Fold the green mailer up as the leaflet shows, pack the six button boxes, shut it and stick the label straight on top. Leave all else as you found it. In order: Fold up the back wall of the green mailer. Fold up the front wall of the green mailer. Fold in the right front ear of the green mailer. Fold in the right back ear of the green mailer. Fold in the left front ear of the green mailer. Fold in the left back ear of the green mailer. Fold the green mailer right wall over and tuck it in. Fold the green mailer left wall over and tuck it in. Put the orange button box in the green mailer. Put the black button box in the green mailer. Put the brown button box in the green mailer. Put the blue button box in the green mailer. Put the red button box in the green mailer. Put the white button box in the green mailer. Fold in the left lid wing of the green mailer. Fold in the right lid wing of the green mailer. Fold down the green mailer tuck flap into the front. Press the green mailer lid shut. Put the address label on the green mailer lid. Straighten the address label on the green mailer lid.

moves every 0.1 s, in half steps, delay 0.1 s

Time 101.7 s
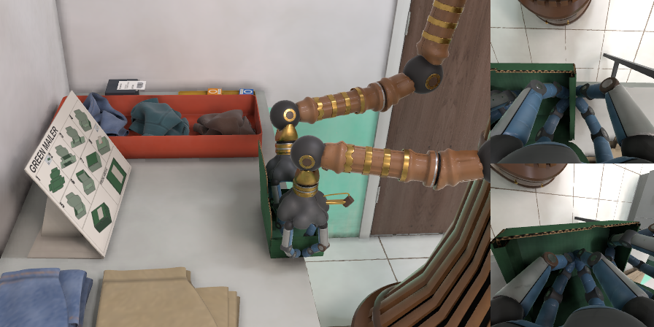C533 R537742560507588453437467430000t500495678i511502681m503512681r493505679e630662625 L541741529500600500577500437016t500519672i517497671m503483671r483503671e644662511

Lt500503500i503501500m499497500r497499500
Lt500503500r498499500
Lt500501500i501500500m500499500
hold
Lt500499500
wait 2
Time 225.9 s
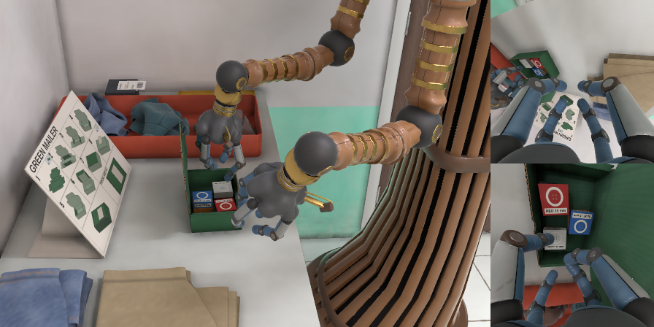C533 R482720592480598504418481554043t500440679i500492668m492503670r440500679e575658662 L510698505460583540551556435037t500529679i528500679m500472679r472500679e608663551

R499474577487454499500
R498480575487454501500
R497484573485452503500
R497488573484452505500
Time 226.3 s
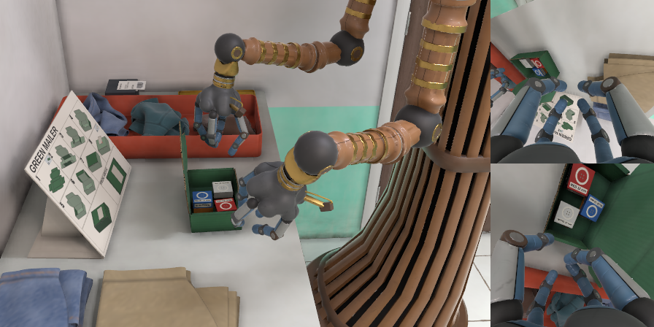C533 R482711610483597485403486520043t500440679i500492668m492503670r440500679e584661670 L510698505460583540551556435037t500529679i528500679m500472679r472500679e608663551

R498490575485454507500
R498492575485456510500
R498492575483456511500
R496494571484458512500
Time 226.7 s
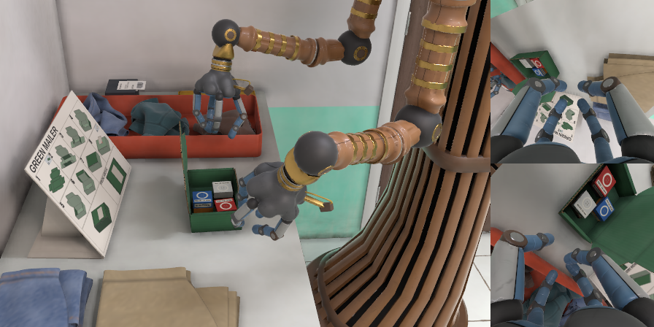C533 R481709625486594468403481486043t500440679i500492668m492503670r440500679e590662675 L510698505460583540551556435037t500529679i528500679m500472679r472500679e608663551

R497496559486466511500
R498498542491476508500
R501498523496488505500
hold
